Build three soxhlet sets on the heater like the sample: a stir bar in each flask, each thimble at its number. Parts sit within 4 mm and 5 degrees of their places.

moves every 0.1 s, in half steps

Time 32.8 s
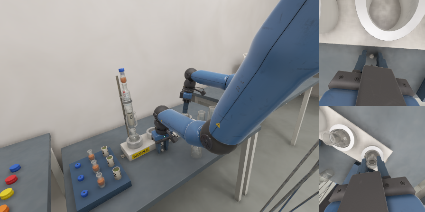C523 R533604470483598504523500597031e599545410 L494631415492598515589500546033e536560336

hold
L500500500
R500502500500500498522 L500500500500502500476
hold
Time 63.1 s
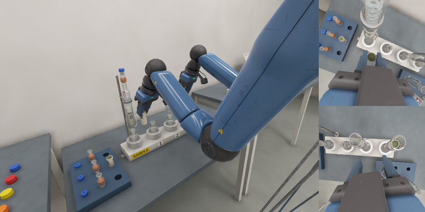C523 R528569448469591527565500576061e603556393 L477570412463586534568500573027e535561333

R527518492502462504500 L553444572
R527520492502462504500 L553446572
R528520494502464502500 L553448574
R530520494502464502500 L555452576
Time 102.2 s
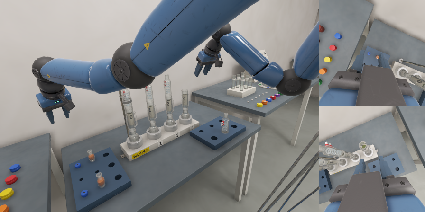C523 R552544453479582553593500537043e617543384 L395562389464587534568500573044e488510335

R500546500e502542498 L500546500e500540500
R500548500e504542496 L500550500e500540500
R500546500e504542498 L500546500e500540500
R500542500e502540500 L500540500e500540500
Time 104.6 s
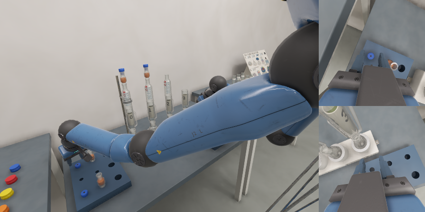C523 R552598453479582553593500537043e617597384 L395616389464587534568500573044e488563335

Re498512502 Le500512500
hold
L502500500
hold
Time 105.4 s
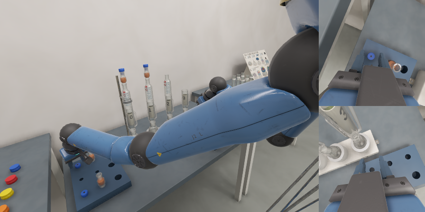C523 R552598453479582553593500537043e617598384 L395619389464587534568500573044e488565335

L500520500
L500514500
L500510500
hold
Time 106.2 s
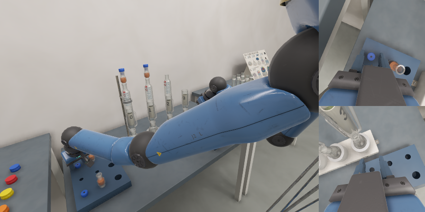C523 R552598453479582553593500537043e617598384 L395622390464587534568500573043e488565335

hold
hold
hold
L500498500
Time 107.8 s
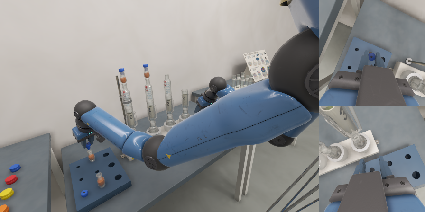C523 R552598453479582553593500537043e617598384 L408601399464587534568500573022e495571338

hold
hold
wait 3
L500510500
L500522500
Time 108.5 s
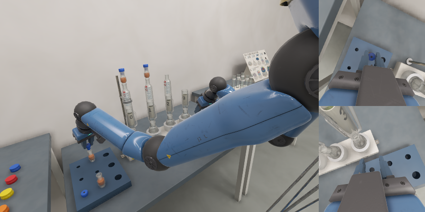C523 R552598453479582553593500537043e617598384 L408603399464587534568500573022e496571338

L500532500
L500536500
L502532498
L502528498
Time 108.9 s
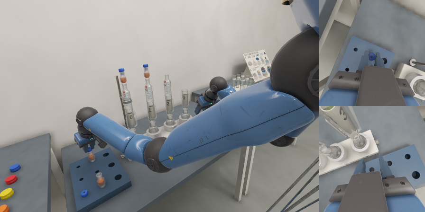C523 R552598453479582553593500537043e617598384 L408608399463586535568500573022e497573338

L500522500
hold
hold
R498498502 L500520500
R498492502e500492500 L500512500e500492500
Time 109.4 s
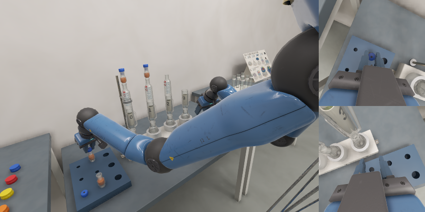C523 R553598453479582553593500537043e617598384 L408608399463586535568500573022e497573338

R496482502e500480500 L500500500e500480500
R498470500e500468500 L500484498e500468500
R500460498e500462500 L500464498e500460500
R502452498e498458502 L502448500e498458500
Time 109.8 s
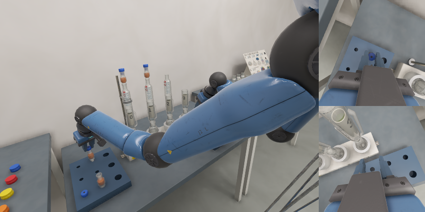C523 R552593453479582553593500537043e616592384 L408606399464587534568500573022e497567338

R502448500e496458504 L502444500e498458500
R500454500e498458502 L500454500e500460500
R500462500e500460500 L500462500e500460500
R500462500e502462498 L500462500e500460500
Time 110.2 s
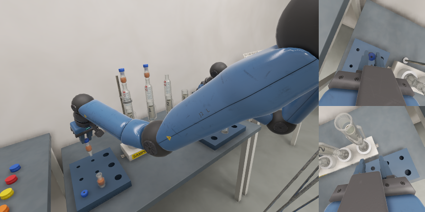C523 R552581453479582553593500537043e616583385 L408594399464587534568500573022e497558338

R500460500e500460500 L500458500e500460500
R502462498e500460500 L500460500e500460500
R502460498e500460500 L500460500e500460500
R500460500e500460500 L500460500e500460498
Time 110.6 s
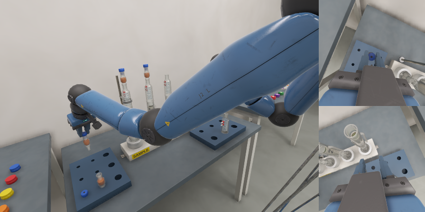C523 R552572453479582553593500537043e616574385 L408585399464587534568500573022e496548338

R500460500e500460500 L500458498e500460498
R500460500e500460500 L502458498e500462500
R500460500e500460500 L502460500e500462500
R500460500e500460500 L500462500e500460500
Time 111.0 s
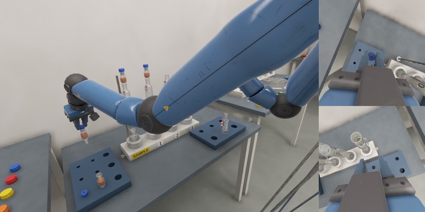C523 R552564453479582553593500537043e616565385 L408576398464587534568500573022e497540338

R500460500e502460500 L500460500e500460500
R500462500e502460498 L500460500e500460500
R502462498e502460498 L500460500e500460500
R502458498e500460500 L500458500e500460500
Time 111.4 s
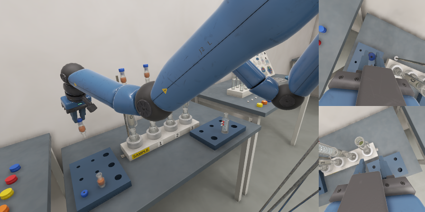C523 R552555453479582553593500537043e616556385 L408567399464587534568500573022e497531338

R500460500e500460500 L500460500e500462500
R500460500e500460500 L502460500e500462500
R500464500e502462498 L502464500e500462498
R500470500e506462496 L500470500e502462498
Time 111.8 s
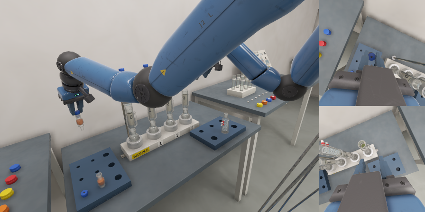C523 R552546453479582553593500537043e616547385 L408558399464587534568500573022e497522338

R500480500e506472496 L500480498e502472498
R500490500 L500490498
hold
R500498500
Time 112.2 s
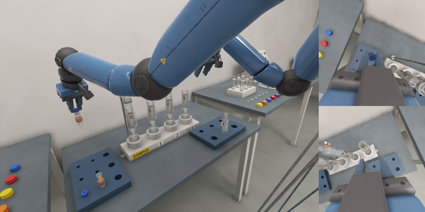C523 R552544453479582553593500537043e617543384 L408556398464587534568500573022e497518337

hold
hold
R506504496500496500500 L510482507
R513512493500488500500 L519464515
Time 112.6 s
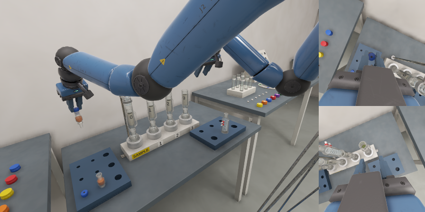C523 R552544453479582553593500538043e617544384 L408556399464587534568500573022e497518338

R519524489498478500500 L538452529
R527536488498472500500 L555444542502500502500
R531544484498468500500 L567440551
R531546482498466500500 L572440555
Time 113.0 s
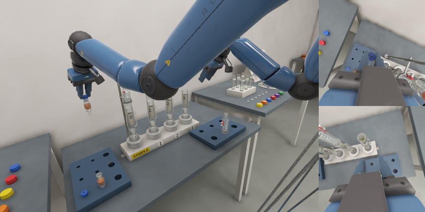C523 R558552450468583547583500556043e627547379 L419543408463586535568500573022e502520342

R531546482498466498500 L572442555502500500500
R531546482498466498500 L572444555
R529548482498466498500 L574448553502502502500
R529548482498466498500 L578450554
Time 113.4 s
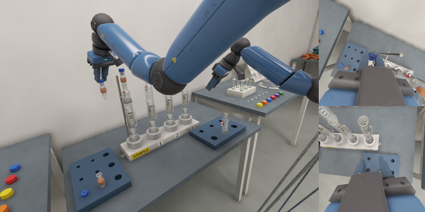C523 R564562446459584535565500576043e637548372 L436531420462585536569500573022e508520349

R531546482498466498500 L581454552500502500500
R533546482498464498500 L582456554502504500500
R533548480498464498500 L584464554502506500500
R533548480498466498500 L586470556502506502500
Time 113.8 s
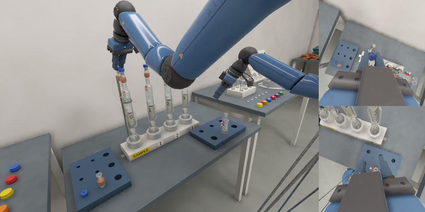C523 R571573442452585522542500591043e642549366 L454521432462585538571500571022e515518357

R533548482500466496500 L588474556502508502500
R533546482500466496500 L590478554500508500500
R529544482498468498500 L593482553500508500500
R525542484498472498500 L595486549500508500500
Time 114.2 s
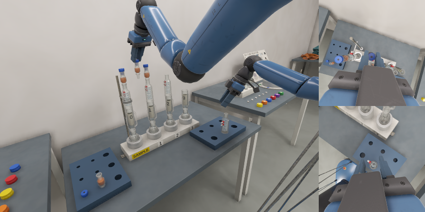C523 R578582438450586510520500598043e643549363 L472517443464584540574500567022e524517364

R521536489500480498500 L597486541500508498500
R515528493500488498500 L598486533498508498500
R508520495500494498500 L594488527496508498500
R502512498 L589492520496506496500
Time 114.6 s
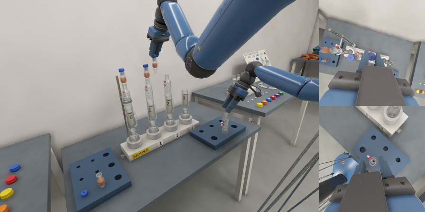C523 R582590436450587503506500600043e643548362 L496514452467585541578500562022e534515369

R500506500 L567498513496504496500
L546504507496504498500
L524508504
L510510501
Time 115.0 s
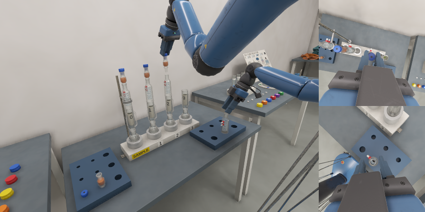C523 R582591436450587503506500600043e644548362 L507514454470586540580500560022e539515371

hold
hold
L500498500
hold
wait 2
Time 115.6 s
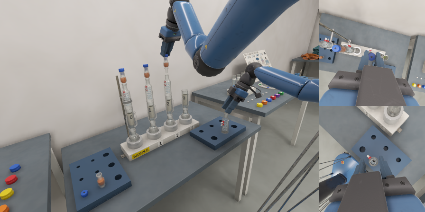C523 R582591436450587503506500600043e644548362 L508515454470587540580500560022e539515371

R500514500 L500510500
R500528500500498500500 L500520502
R500532500 L500528502
R500528500 L500528500500500498500
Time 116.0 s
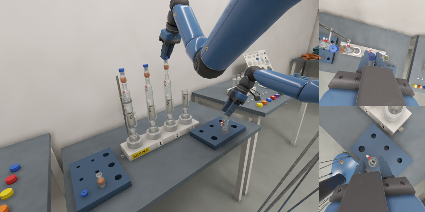C523 R582596436450587503505500600043e643548362 L508519455470587540580500560022e540517369

R502520500 L500522500
R502512500 L500514498
R500506500 L500506498
hold
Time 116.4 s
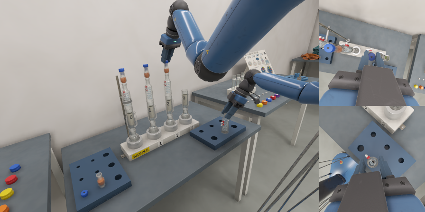C523 R582600436450587503506500600043e644548362 L508523455471587540580500560022e540519368

hold
R500498500500500500473 L500500500500500500522
hold
hold
hold
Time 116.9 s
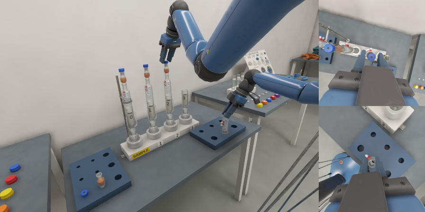C523 R582599436450587503506500600022e643548362 L508523455470587540580500560043e540519368

hold
hold
R500496498 L500496500
R500480498500500500490 L500482500
R500462500 L498470496
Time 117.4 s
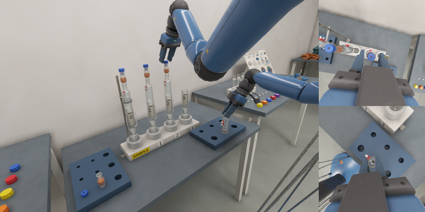C523 R582598436450587503506500600022e644548361 L508521455471587540580500560044e539518369

R494446506500508500500 L487470481502500502500
R483436511500516500500 L472478464
R473432516502526500500 L456490443504498502500
R464432522500534500500 L441498426506498504500
